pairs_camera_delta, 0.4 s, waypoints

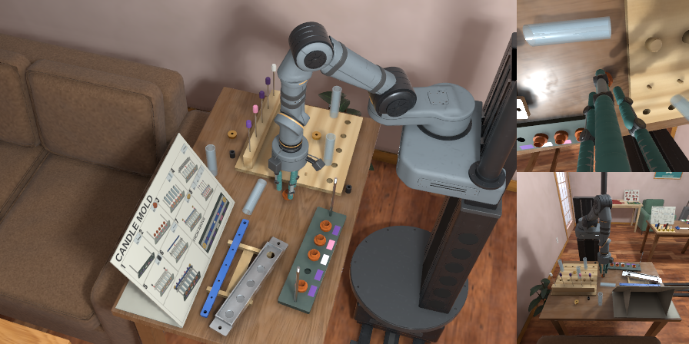R 87 48 1816, 0 62 78, -26 -75 60, 36. Base. Camera 1498, -1 -62 -78

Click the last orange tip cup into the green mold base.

position x=+0 y=+9 z=+15 rotation rx=-0.2 ry=-0.1 rz=+0.1 | base forward=+0 left=+1 turn_left=+0.0
